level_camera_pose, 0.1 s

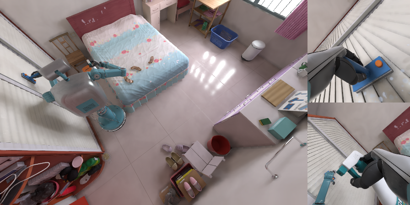R -884 1114 1038, -86 -1 -51, -51 -8 86, 33, tips 13 20 124, 19 74 125, 4 63 124. L -1529 1085 855, -82 0 -58, 58 0 -82, 21, tips 14 -26 124, 22 -62 125, 5 -63 125. Base. Camera 2123, -4 91 40, 100 4 0
R279779509414499449449492586033t500500500i500500500m500500500 L118771464418500442558500418021t500500500i500500500m500500500 B500500500

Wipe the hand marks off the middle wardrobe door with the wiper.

R279778509414500449449491586018t502508499i501495500m500498499 L125774451419500441559500419006t504467487i498518494m500513495
